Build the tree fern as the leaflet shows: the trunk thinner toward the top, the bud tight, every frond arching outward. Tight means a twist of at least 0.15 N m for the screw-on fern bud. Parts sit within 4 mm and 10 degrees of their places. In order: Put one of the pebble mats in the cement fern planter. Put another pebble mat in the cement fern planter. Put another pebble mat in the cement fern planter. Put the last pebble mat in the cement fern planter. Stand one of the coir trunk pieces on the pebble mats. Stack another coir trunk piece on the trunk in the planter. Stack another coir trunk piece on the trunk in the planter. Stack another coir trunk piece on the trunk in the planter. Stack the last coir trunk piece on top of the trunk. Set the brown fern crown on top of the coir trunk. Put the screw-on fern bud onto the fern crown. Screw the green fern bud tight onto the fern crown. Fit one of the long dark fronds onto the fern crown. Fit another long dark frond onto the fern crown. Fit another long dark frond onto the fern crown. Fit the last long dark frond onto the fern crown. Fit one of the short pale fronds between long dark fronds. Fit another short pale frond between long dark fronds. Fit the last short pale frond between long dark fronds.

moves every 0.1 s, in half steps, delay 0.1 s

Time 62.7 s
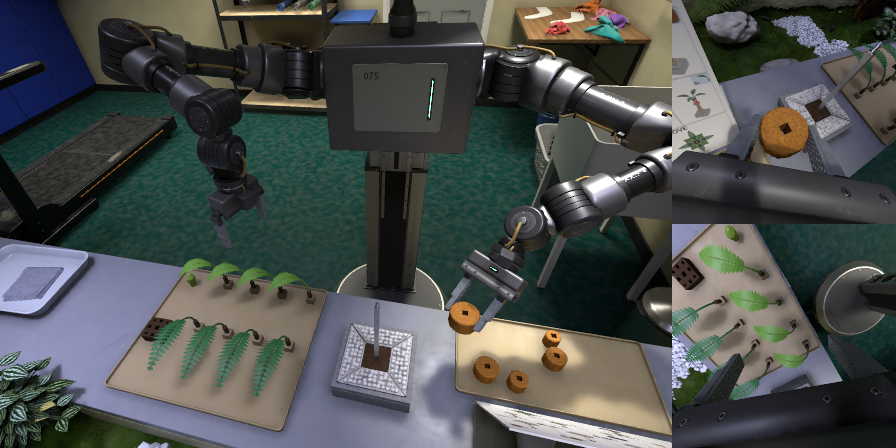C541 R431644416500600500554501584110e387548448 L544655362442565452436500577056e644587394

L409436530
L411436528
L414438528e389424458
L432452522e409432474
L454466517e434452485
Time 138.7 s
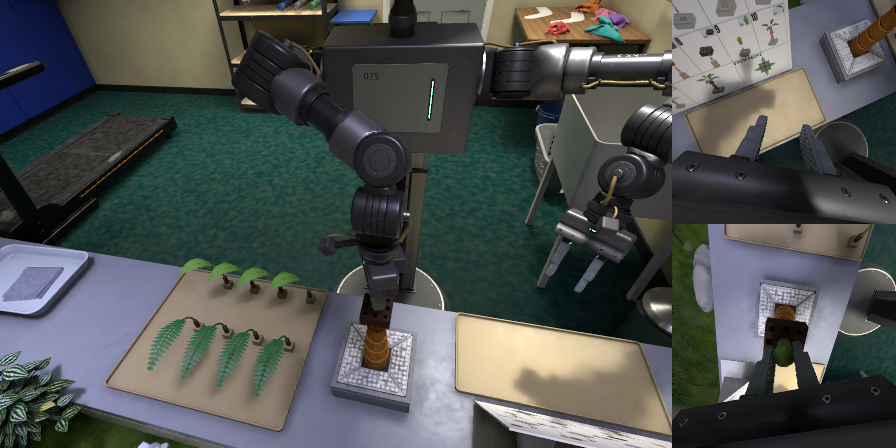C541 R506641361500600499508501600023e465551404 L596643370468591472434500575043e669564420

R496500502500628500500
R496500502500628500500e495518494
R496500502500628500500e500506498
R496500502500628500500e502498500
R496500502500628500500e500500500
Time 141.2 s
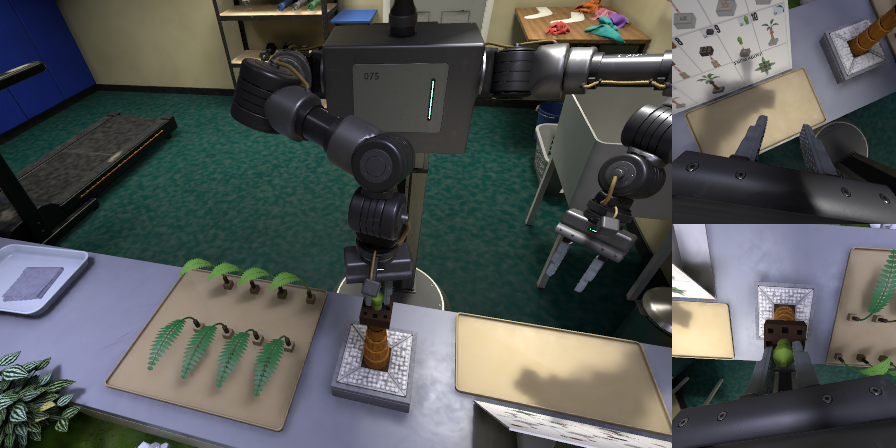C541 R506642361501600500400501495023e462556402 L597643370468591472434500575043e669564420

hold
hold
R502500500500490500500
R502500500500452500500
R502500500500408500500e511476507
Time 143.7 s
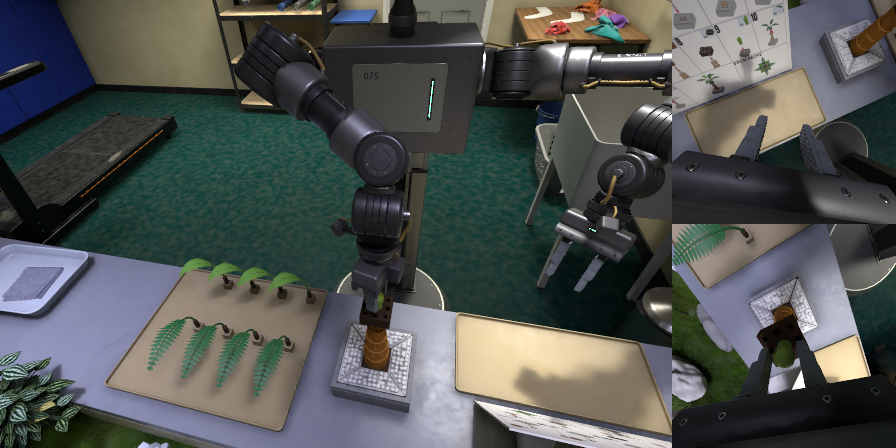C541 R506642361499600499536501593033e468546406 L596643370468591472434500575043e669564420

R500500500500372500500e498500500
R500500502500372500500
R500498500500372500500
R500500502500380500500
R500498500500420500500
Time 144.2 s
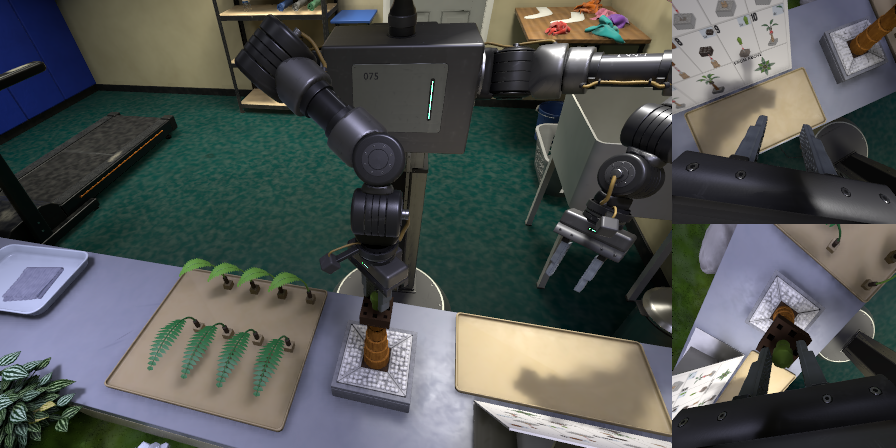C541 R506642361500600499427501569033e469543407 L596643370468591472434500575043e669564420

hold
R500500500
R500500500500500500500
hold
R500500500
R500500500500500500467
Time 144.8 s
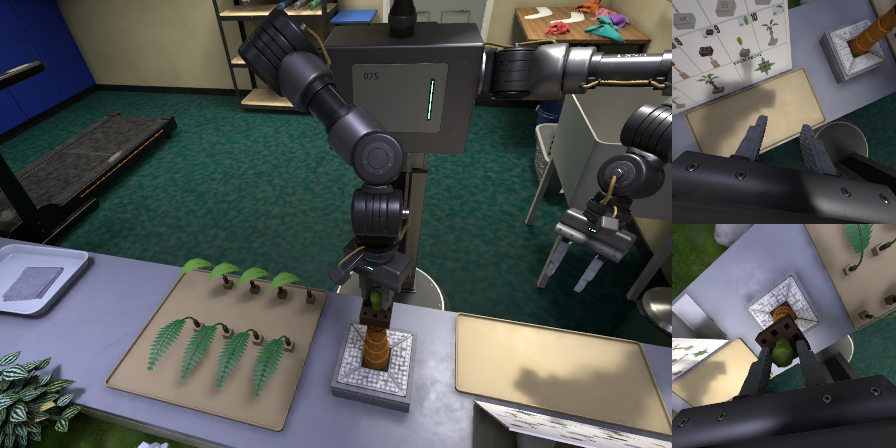C541 R506642361500600499418501557033e470542408 L596643370468591472434500575043e669564420

hold
hold
hold
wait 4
R498500502500548500500
R498500502500596500500
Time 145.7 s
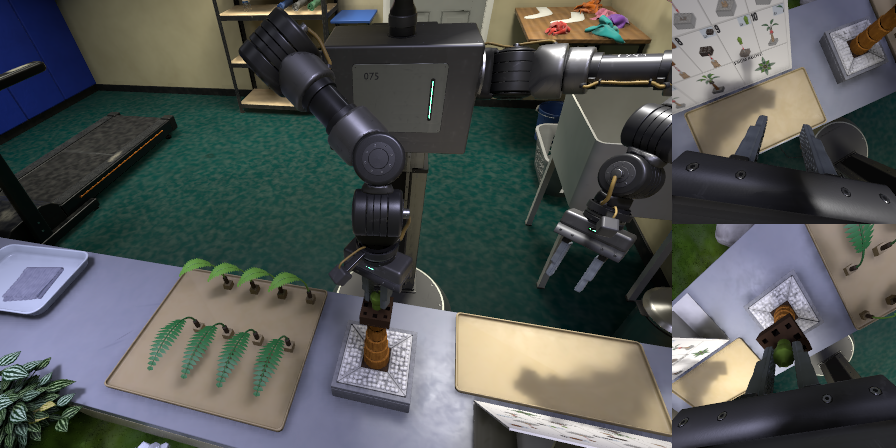C541 R506642361500600499419501558023e470542407 L596643370468591472434500575043e669564420

R498500502500626500500
R498500502500628500500
R498500502500628500500
R498500502500626500500
R498500502500628498500
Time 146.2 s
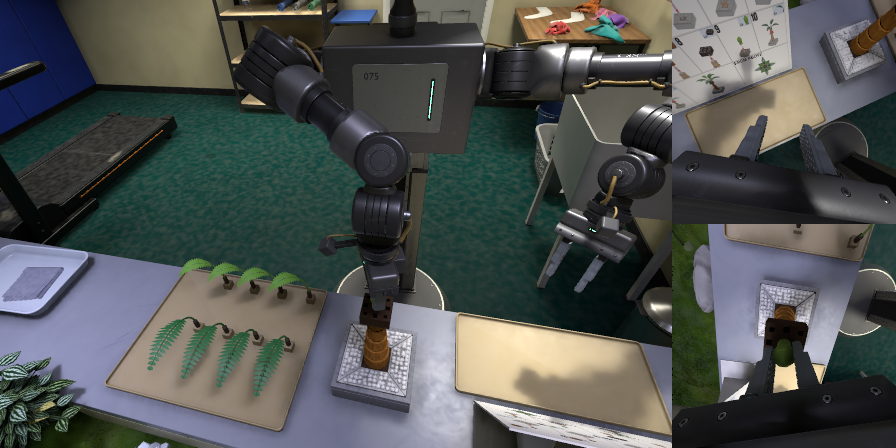C541 R506642361499600499508501600023e466549404 L596643370468591472434500575043e669564420

R496500502500628498500
R496500502500626500500
R496500500500626500500e495518494
R496500500500626500500e500506498
R496500500500626500500e502500500
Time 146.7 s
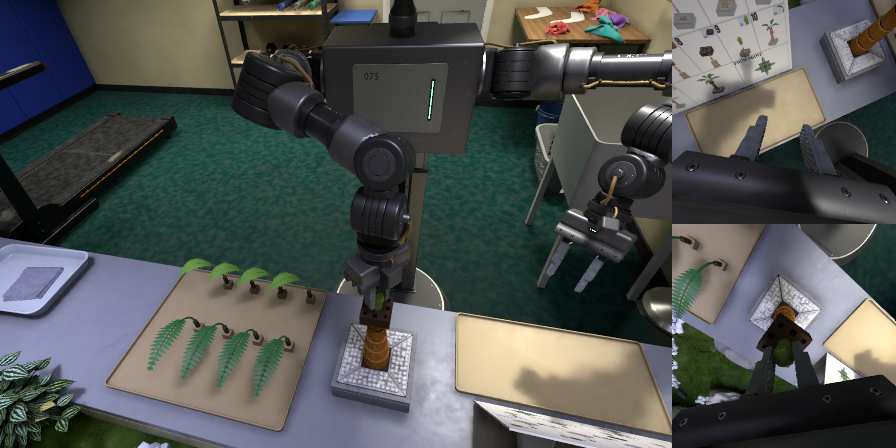C541 R506642361500600500592501540023e464555403 L596643370468591472434500575043e669564420

R496500500500626500500e500502500
R496500502500628500500e500498500
R496500502500628500500e500498500
R496500502500626500500e500498500
R496500502500628500500e500500500
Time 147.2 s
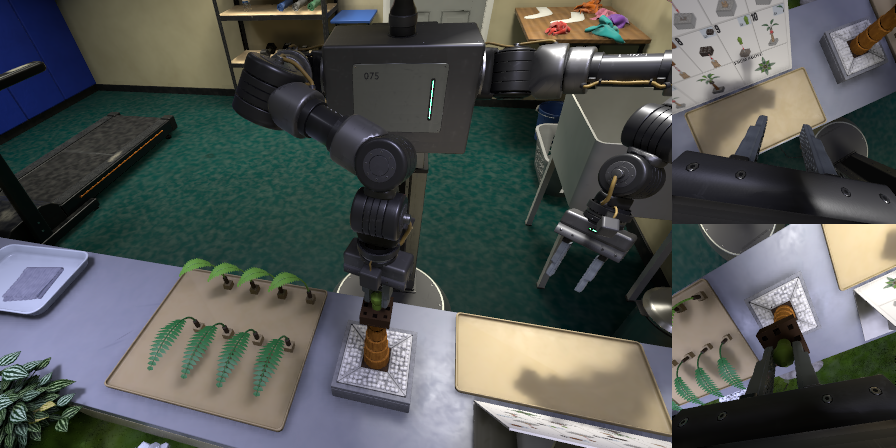C541 R506642361500600500579501439023e464555403 L597643370468591472434500575043e669564420

R496500502500626500500e498498500
R496500502500628500500e498500500
R496500502500628500500e498500500
R496500502500628500500e496500500
R496500502500624500500e496502498
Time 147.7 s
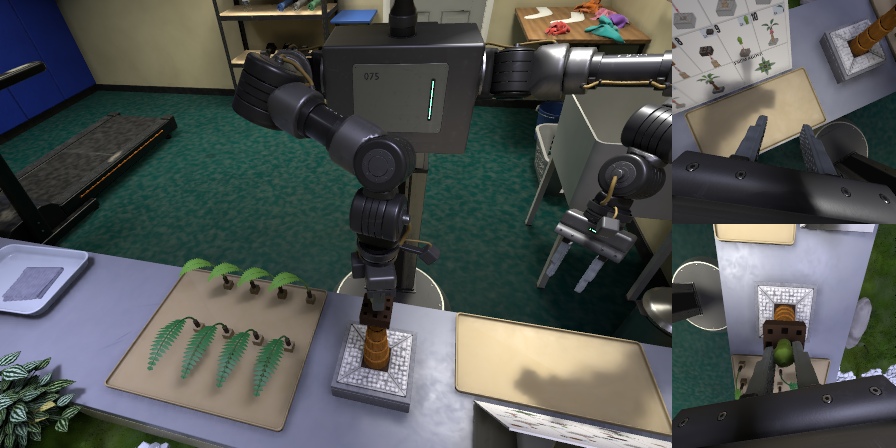C541 R506642361500600501483501401023e464555403 L597643370468591472434500575043e669564420

R496500502500626500500e498502498
R496500502500626500500e498498500
R496500502500626500500e496500500
R496500502500618500500
R496500502500578500500
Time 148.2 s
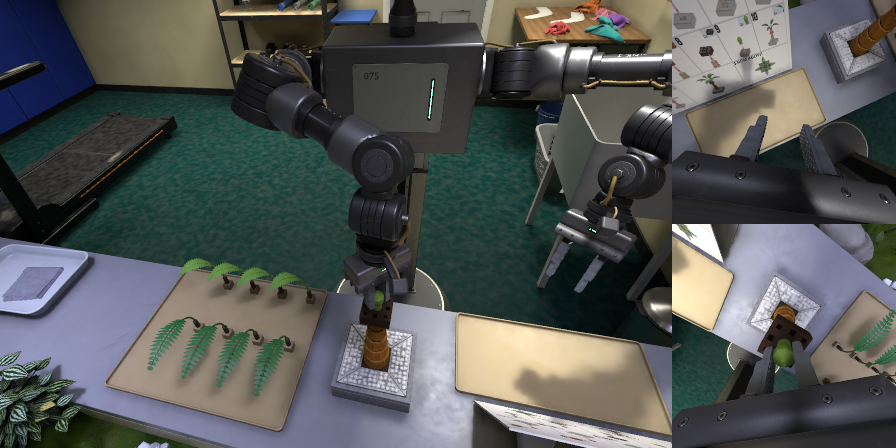C541 R506642361501600500406501467023e463556402 L597643370468591472434500575043e669564420

R496500502500536500500
hold
hold
R496500502500498500510
hold
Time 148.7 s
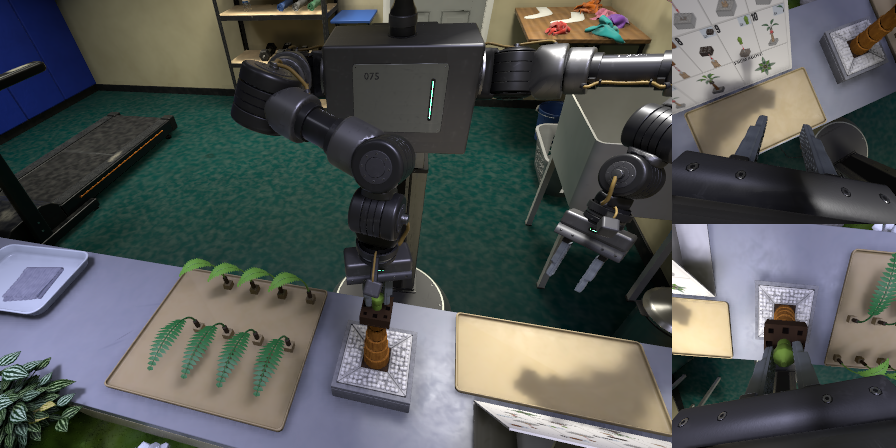C541 R506642361501600500400501492023e462557402 L597643370468591472434500575043e669564420

hold
hold
R502500500500492500500
R502500500500454500500
R502500500500410500500
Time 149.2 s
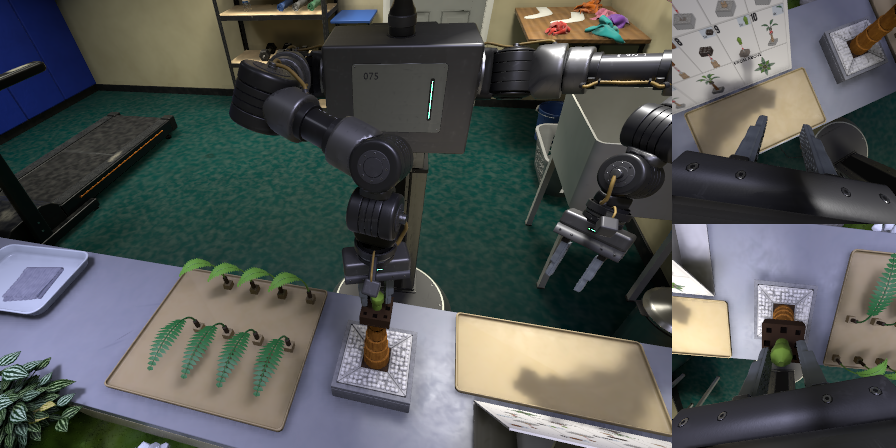C541 R506642361501600500401501488033e462556402 L596643370468591472434500575043e669564420

R500500502500384500500e513470509
R500500502500378500500
R498498500500378500500
R500498500500380500500
R500500500500378500500e517470510
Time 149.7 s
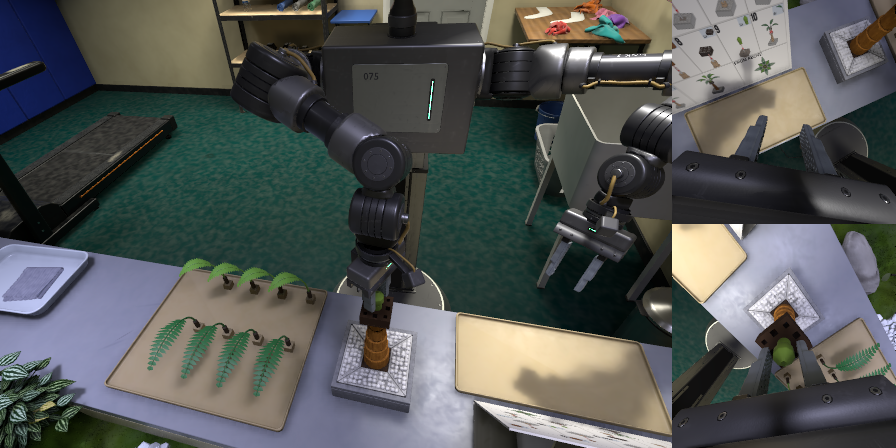C541 R506642361500600501454501411033e465550404 L596643370468591472434500575043e669564420

R498500500500376500500
R498500500500376500500e509486505
R500500502500378500500e502498502
R500500500500378500500e498502500
R498498500500378500500e500500500
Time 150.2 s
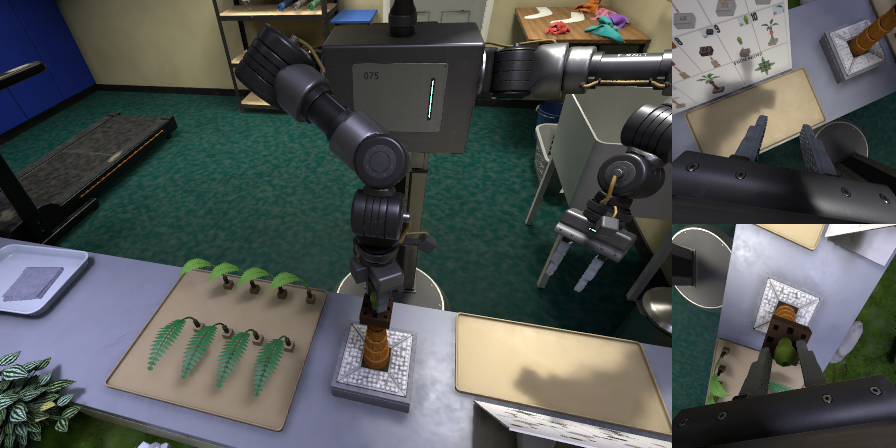C541 R506642361500600501553501415033e468547405 L596643370468591472434500575043e669564420

R500498500500378500500e500500500
R500500500500378500500e500500500
R500500500500378500500e500500500
R500500500500378500500e498500500
R500500500500378500500
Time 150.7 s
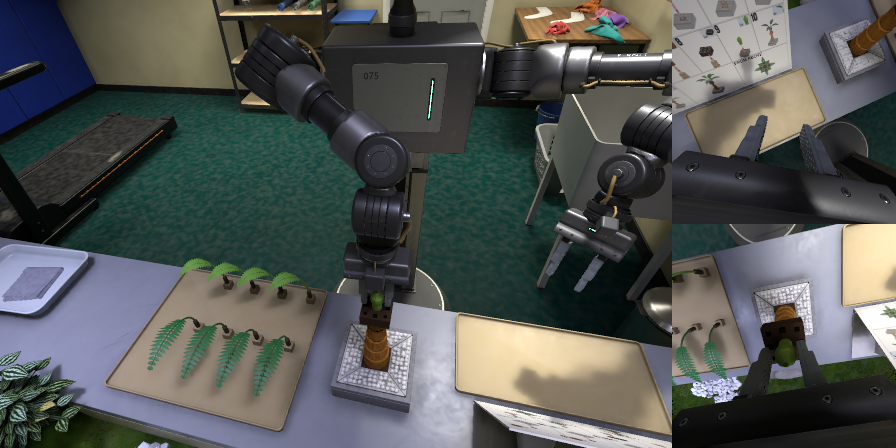C541 R506642361499600500600501492033e468547405 L596643370468591472434500575043e669564420

R500500500500378500500e498496502
R500498500500378500500e496502498
R500500500502380500500e492506499
R498500500500378500500e498498500
R500502500500376500500e498500500
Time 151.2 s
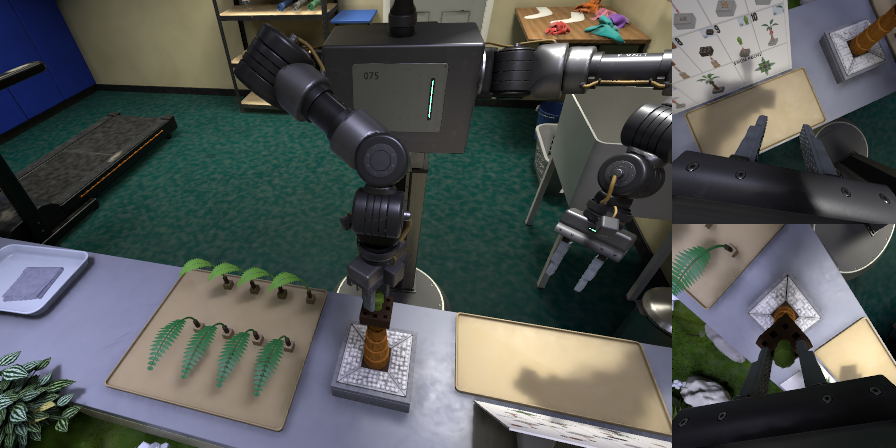C541 R506642361499600500558501581033e468546405 L596643370468591472434500575043e669564420

R500498500500378500500e498496502
R500500500500378500500e500496502
R500498500500378500500e500496502
R500500500500386500500
R498500500502424500500
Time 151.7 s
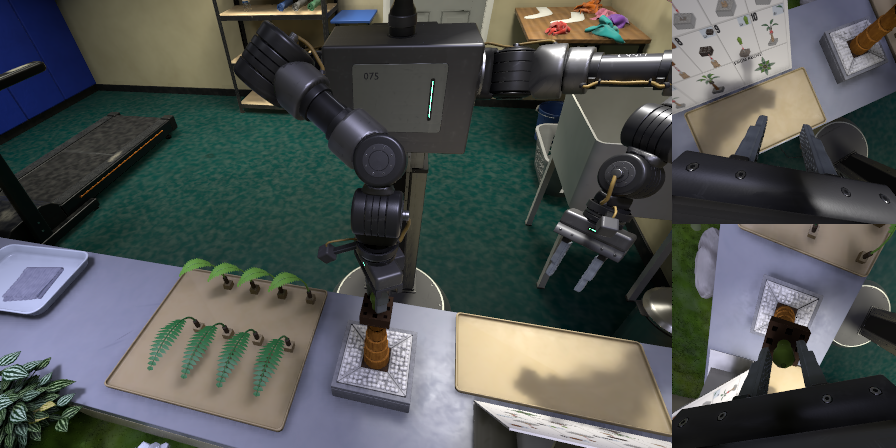C541 R506642361500600499460501591033e468546406 L596643370468591472434500575043e669564420

R498500502502468500500
R500500502500494500500
hold
hold
R500498498500500500467
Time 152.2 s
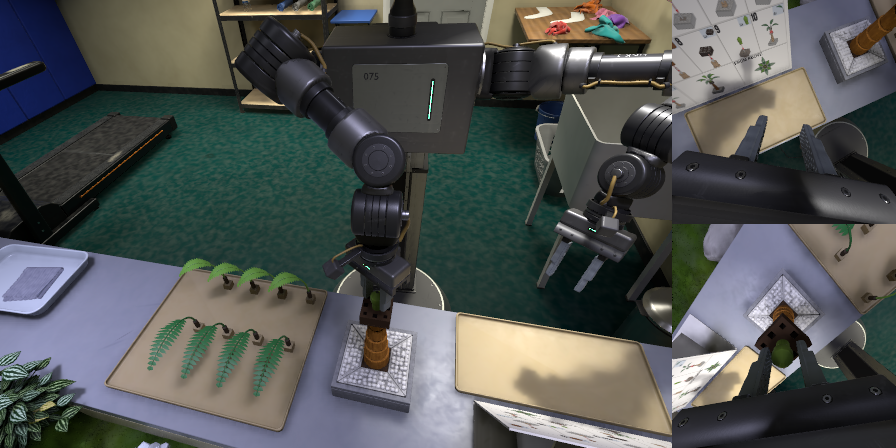C541 R506642361500600500431500573033e468544406 L596643370468591472434500575043e669564420

hold
R500500500
hold
hold
hold
R498500502500546500500
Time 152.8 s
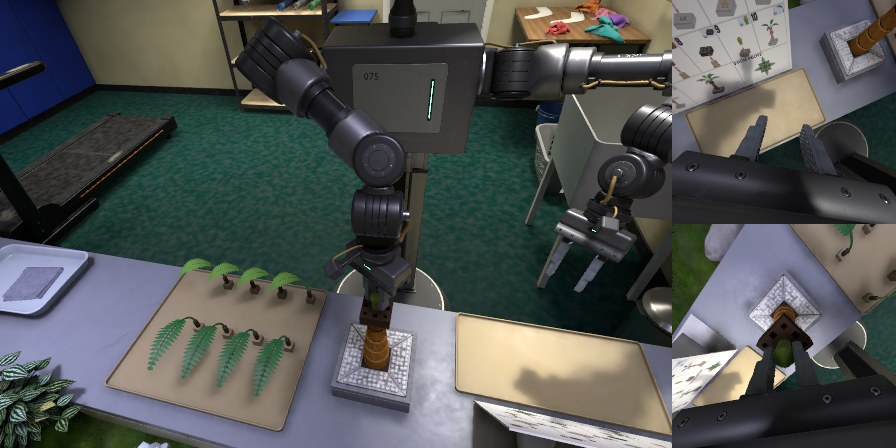C541 R506642361500600499431501573023e469544406 L596643370468591472434500575043e669564421

R498500502500592500500
R498500502500620500500
R498500502500622500500
R498500502500624500500
R498500502500622500500
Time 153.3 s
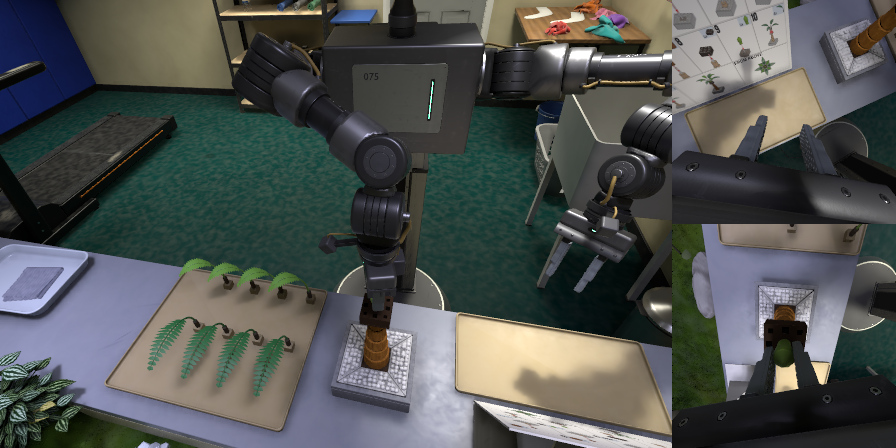C541 R506642361500600499504501600023e466549405 L596643370468591472434500575043e669564420

R498500502500622500500
R498500500500622500500e493518495
R498500500500624500500
R498500500500624500500e500506498
R498500500500622500500e498502500
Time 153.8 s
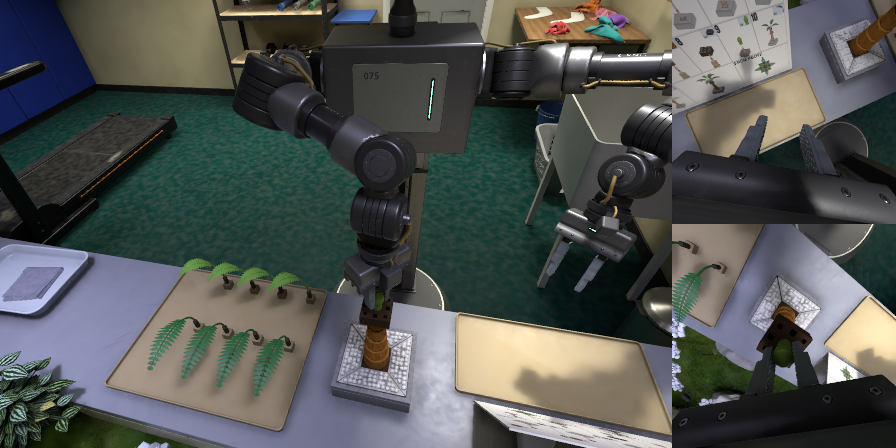C541 R506642361499600500593500537023e464555402 L596643370468591472434500575043e669564420

R498500500500622500500e500494502
R496500500500624500500e500498500
R496500500500622500500e498500500
R496500500500622500500e496500500
R496500500500624500500e498498500
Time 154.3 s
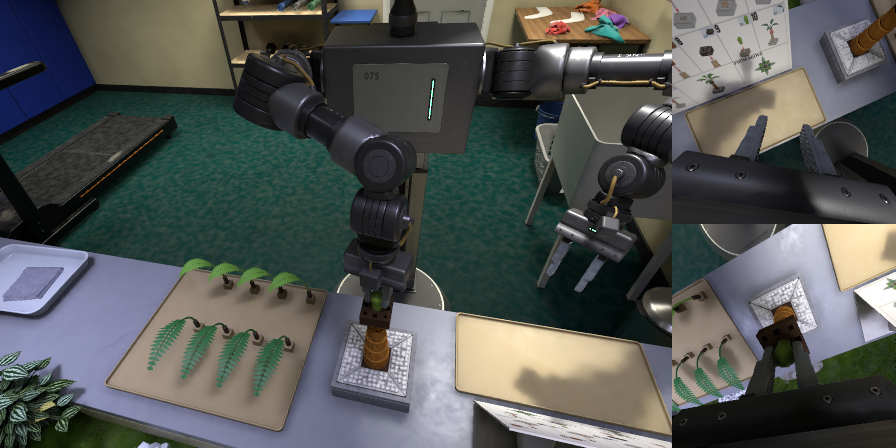C541 R506642361500600501580500440023e464555403 L597643370468591472434500575043e669564421

R496500500500624500500e496498500
R496502502500616500500e498498500
R498502502500580502500
hold
hold
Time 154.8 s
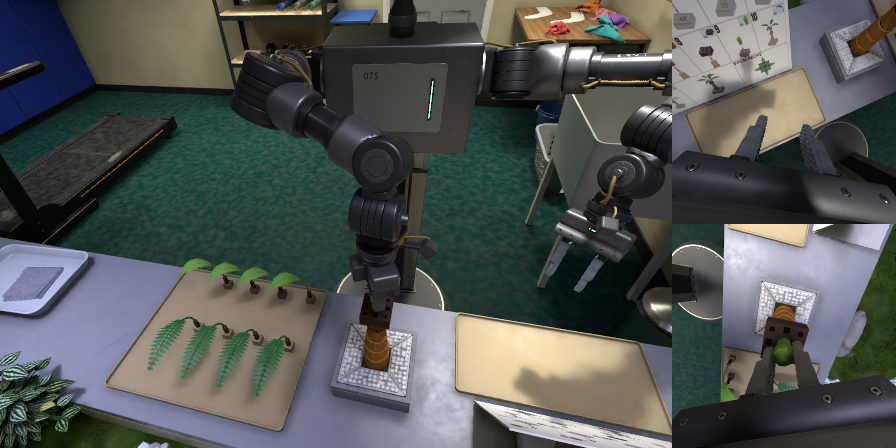C541 R506642361500600500517500402023e464555403 L596643370468591472434500575043e669564420

hold
R498502502502502500511
hold
hold
hold
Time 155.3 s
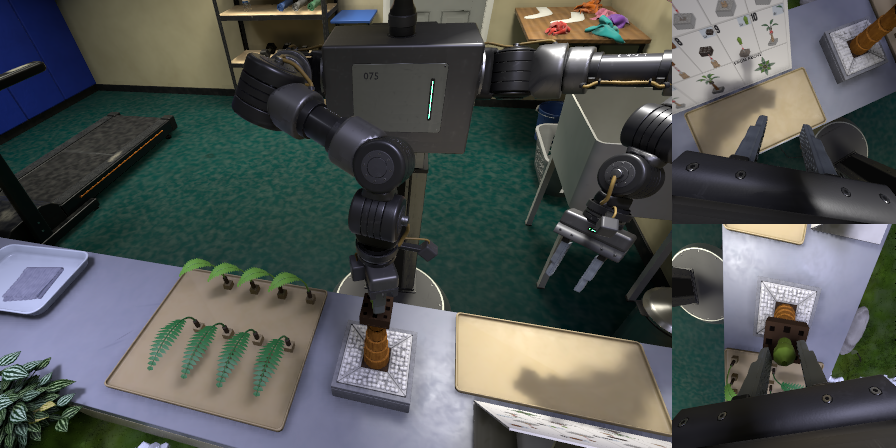C541 R506642361500600501516501401034e464555403 L596643370468591472434500575043e669564420

R500494500
R500476500
R498454500498502500500e499462512
R488438503498512500500e492448517
R473442507500528500500e478454517
R447484512500556500500e451478509
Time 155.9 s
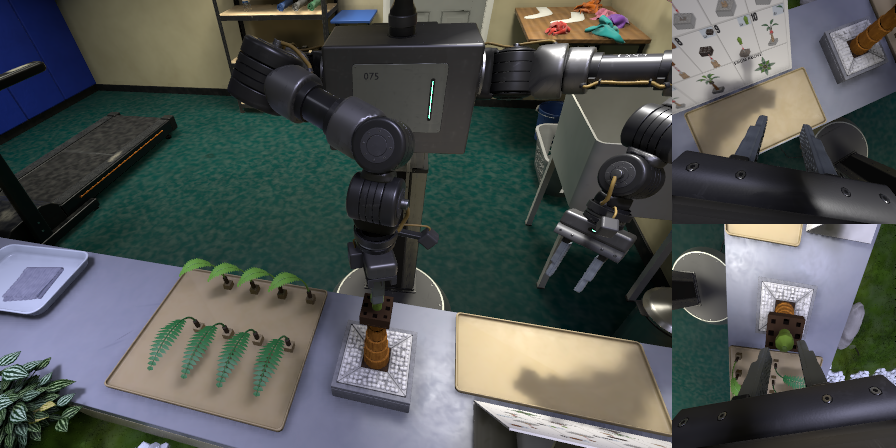C541 R505633361500600500511500401034e464549404 L596643370468591472434500575043e669564420

R423534516500580502500e426510502
R408568520502592502500
R407574518502592502500
R410574520502594502500
R412572522500594502500
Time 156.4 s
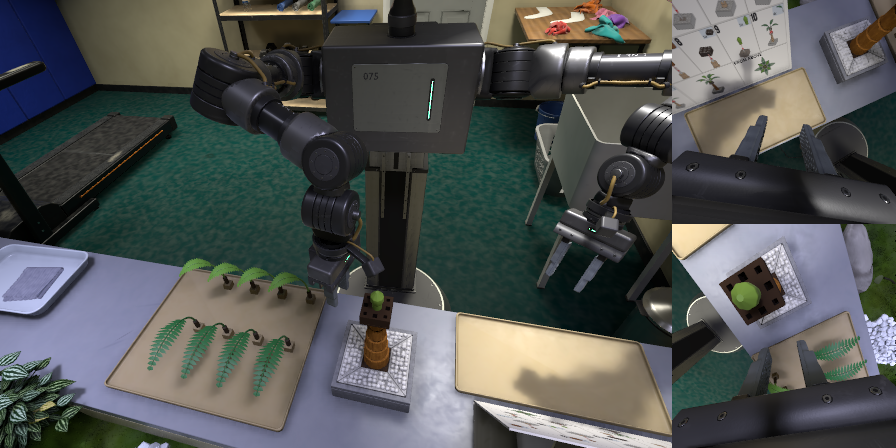C541 R483645366499600502440501420034e442556405 L596643370468591472434500575043e669564420

R414572522502594502500e417560511
R414572520502592500500e421554517
R414572520502592500500
R412574520502592502500
R420574519502584502500
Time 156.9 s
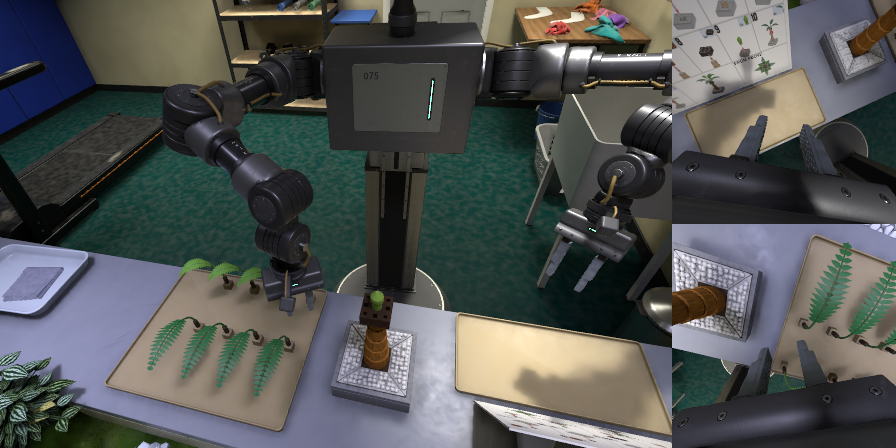C541 R462663371500600504401501487034e423571409 L596643370468591472434500575043e669564420

R431574516502574500500
R457564511500548500500
R481550506500522500500
R496528500
hold
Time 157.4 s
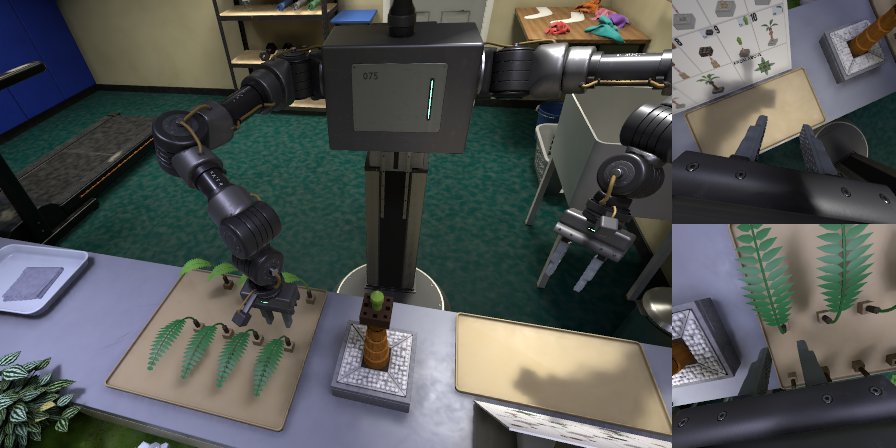C541 R452677373502600504403501524034e416582412 L596643370468591472434500575043e669564420

hold
hold
hold
R502520500500500500484
R504542500
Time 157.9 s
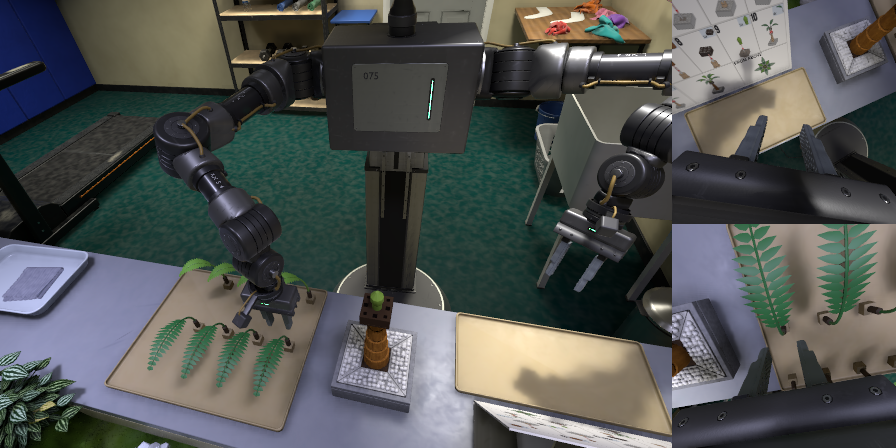C541 R452678373502600504403501523034e416582412 L596643370468591472434500575043e669564420

R504566502e515540492
R500572500e515540494
R500566500
R498550500
R500528500
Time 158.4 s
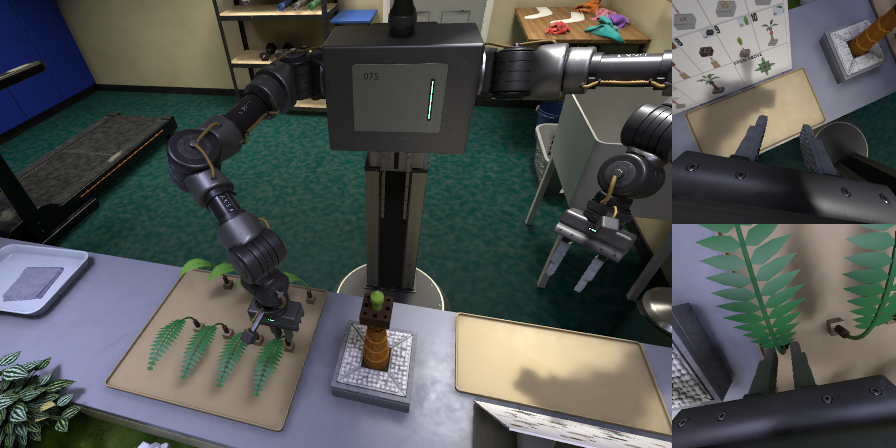C541 R453694373502600505403501523018e420592411 L596643370468591472434500575043e669564420

hold
hold
R500500500
R500500500
hold
hold
R502500502
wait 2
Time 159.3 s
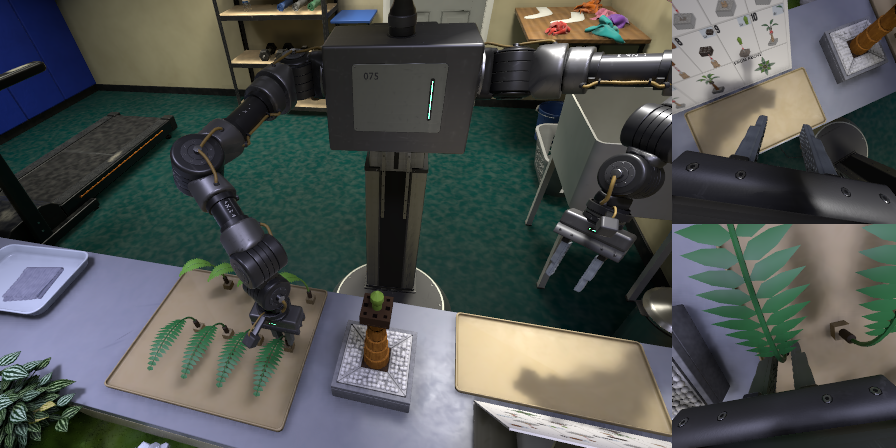C541 R453695373502600504403501523018e420593411 L596643370468591472434500575043e669564420

hold
R500500500500500500482
hold
hold
hold
R500496500
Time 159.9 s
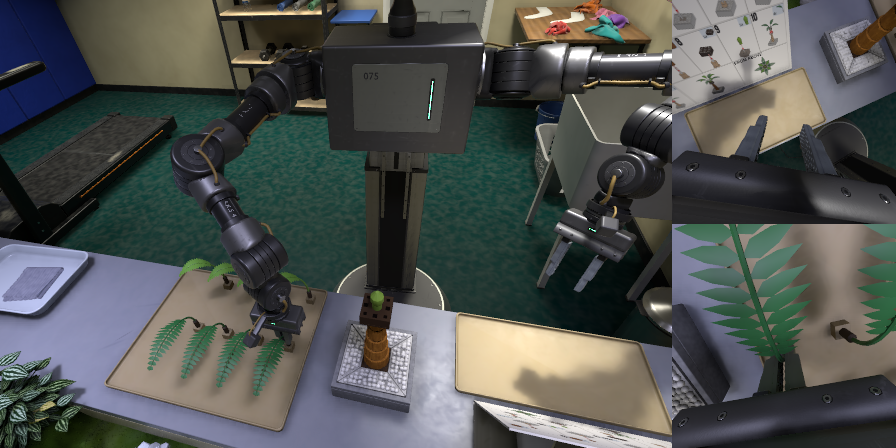C541 R453695373502600504403501523004e420593411 L596643370468591472434500575043e669564420

R500476500
R502450500
R512420497
R526402497
R536390496e511428491 Le500502500
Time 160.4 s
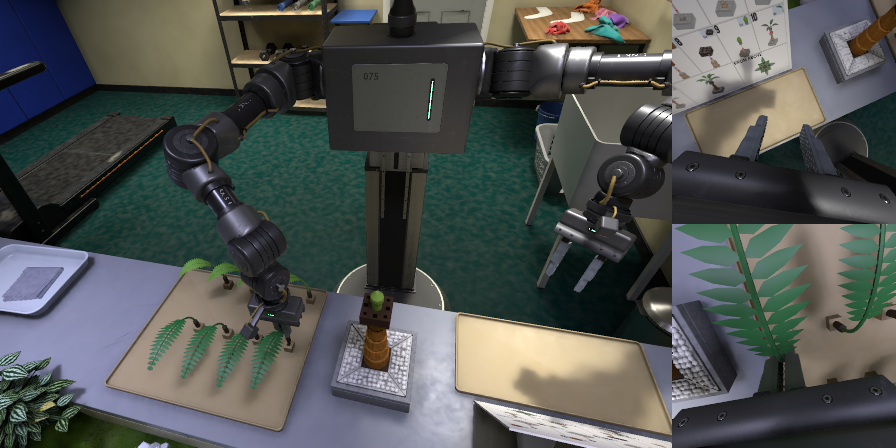C541 R455682372502600504403501523004e418585411 L596643370468591472434500575043e669564420

R542390495e519424490
R545388491500498500500e531414489
R549390491500494500500e537412490
R555396490500480500500e547412491
R563400489500466500500e561408491
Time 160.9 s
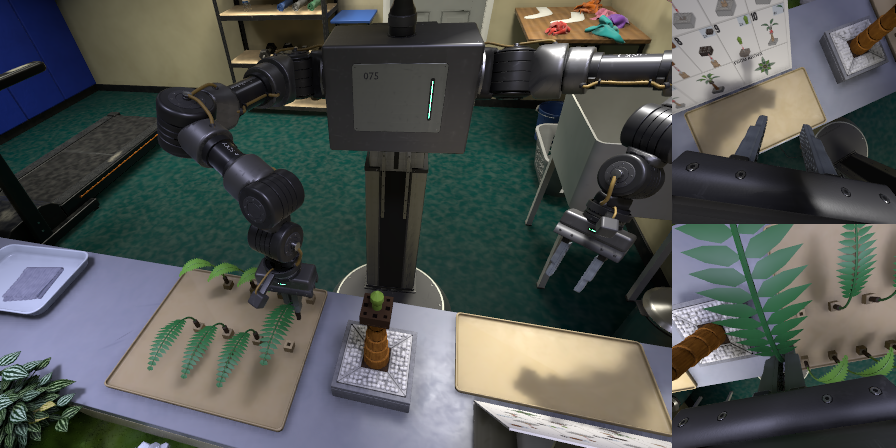C541 R466655371501600503402501518004e425565409 L596643370468591472434500575043e669564420

R573408484500446500500e576414492
R580416481498432500500e584424493
R588422478498418500500
R590424478498412498500
R590426478498410498500
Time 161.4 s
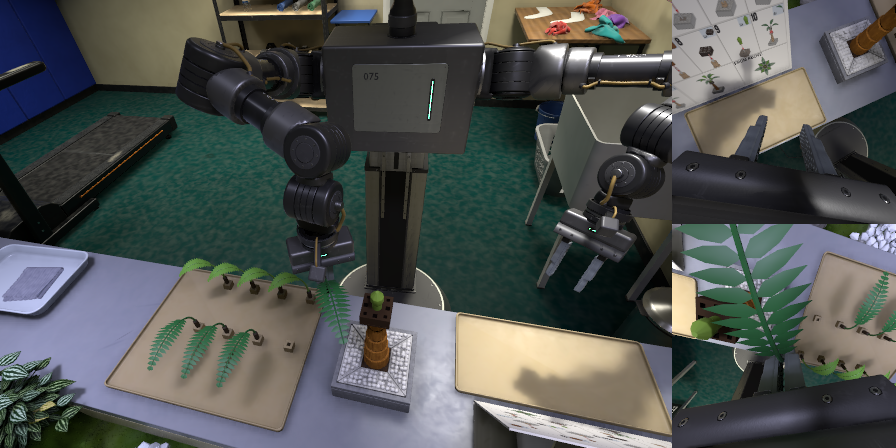C541 R484636367500600503405500467004e441549407 L596643370468591472434500575043e669565420

R590426478498408498500
R592428478498408498500e608446516
R590438478498410498500e606460516
R580470481498420498500
R565510485500434498500
